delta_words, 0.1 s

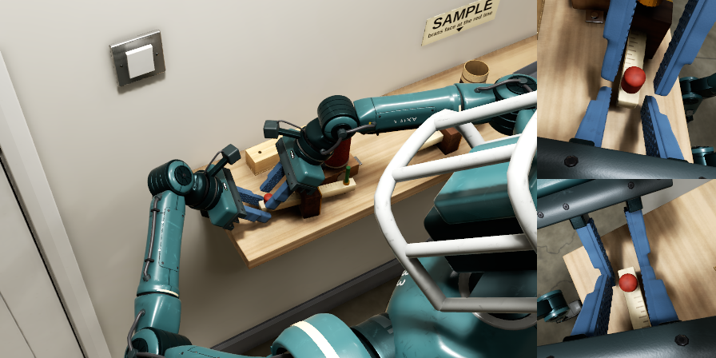R 8 1017 820, -54 83 -12, -24 -1 97, 30. L -11 1052 814, 71 66 23, 31 0 -95, 31. Base. Camera 1084, 0 76 64, 100 -1 0

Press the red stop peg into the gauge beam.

R right 9 up 31 near 4 tipaway 0 open 30 L left 22 up 25 near 13 tipaway 0 open 29 B500500500
